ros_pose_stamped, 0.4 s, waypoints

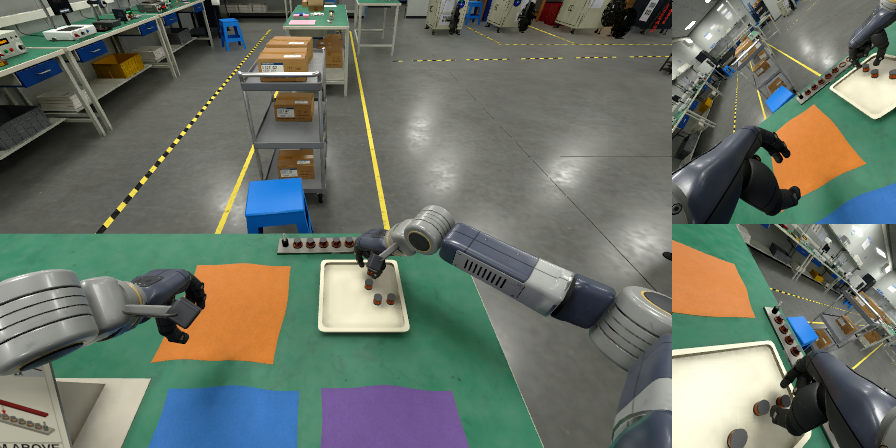R 557 -77 51, 0 1 -100, 77 64 0, 15, tips 15 26 124, 15 68 125, 6 43 74, -10 40 66, -22 39 60. L 357 241 173, 0 0 -100, -100 0 0, 42, tips 15 -18 125, 23 -75 125, 6 -75 125, -10 -40 66, -21 -39 60. Base. Head 0 43. Camera 116 1 611, 73 0 -68, 0 -100 0
right_pose: {position: {x: 0.5572, y: -0.0765, z: 0.0505}, orientation: {x: -0.425, y: -0.905, z: -0.003, w: 0.001}}
right_gripper: {position: 0.0151}
right_thumb: {thumb_x: 0.0147, thumb_y: 0.0256, thumb_z: 0.1242}
right_index: {index_x: 0.0147, index_y: 0.0681, index_z: 0.1254}
right_middle: {middle_x: 0.0059, middle_y: 0.0432, middle_z: 0.0738}
right_ring: {ring_x: -0.0096, ring_y: 0.0405, ring_z: 0.0658}
right_little: {little_x: -0.0216, little_y: 0.0387, little_z: 0.0598}
left_pose: {position: {x: 0.3571, y: 0.2408, z: 0.1726}, orientation: {x: -0.709, y: 0.706, z: -0.001, w: 0.000}}
left_gripper: {position: 0.0417}
left_thumb: {thumb_x: 0.0154, thumb_y: -0.0183, thumb_z: 0.1246}
left_index: {index_x: 0.0235, index_y: -0.0750, index_z: 0.1254}
left_middle: {middle_x: 0.0063, middle_y: -0.0751, middle_z: 0.1253}
left_ring: {ring_x: -0.0098, ring_y: -0.0400, ring_z: 0.0659}
left_little: {little_x: -0.0214, little_y: -0.0388, little_z: 0.0598}
base: {forward: 0.0000, left: 0.0000, turn_left: 0.000}
head: {pan: 0.000, tilt: 0.749}

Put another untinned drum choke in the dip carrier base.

right_pose: {position: {x: 0.5392, y: -0.0825, z: 0.0425}, orientation: {x: -0.425, y: -0.905, z: -0.001, w: 0.003}}
right_gripper: {position: 0.0147}
right_thumb: {thumb_x: 0.0148, thumb_y: 0.0263, thumb_z: 0.1243}
right_index: {index_x: 0.0143, index_y: 0.0669, index_z: 0.1255}
right_middle: {middle_x: 0.0057, middle_y: 0.0435, middle_z: 0.0742}
right_ring: {ring_x: -0.0097, ring_y: 0.0406, ring_z: 0.0657}
right_little: {little_x: -0.0215, little_y: 0.0387, little_z: 0.0598}
left_pose: {position: {x: 0.3572, y: 0.2415, z: 0.1727}, orientation: {x: -0.709, y: 0.706, z: -0.001, w: 0.001}}
left_thumb: {thumb_x: 0.0153, thumb_y: -0.0184, thumb_z: 0.1246}
left_index: {index_x: 0.0235, index_y: -0.0749, index_z: 0.1254}
left_middle: {middle_x: 0.0063, middle_y: -0.0747, middle_z: 0.1253}
left_ring: {ring_x: -0.0099, ring_y: -0.0399, ring_z: 0.0658}
left_little: {little_x: -0.0212, little_y: -0.0388, little_z: 0.0598}
base: {forward: 0.0001, left: 0.0000, turn_left: 0.000}
head: {pan: 0.002, tilt: 0.750}
